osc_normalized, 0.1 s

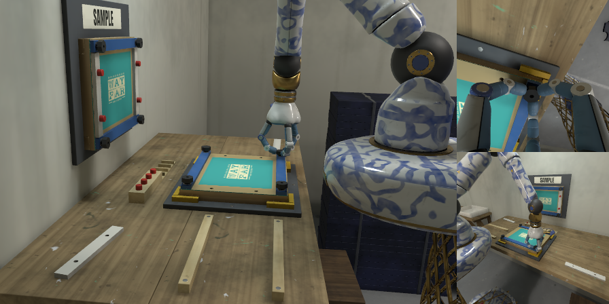R 315 -285 51, 0 1 -100, -98 20 0, 21, tips 0 -20 132, 15 8 132, -16 10 133. Base. Camera 327 920 384, 11 -96 -27, -99 -12 3

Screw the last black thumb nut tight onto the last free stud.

[-0.003, 0.004, 0.000, 0.005, 0.012, -0.342, 0.92, 0.000, 0.000, 0.000, 0.000, 0.000, 0.000, 0.000, 0.000, 0.000, 0.000, 0.000, 0.000]
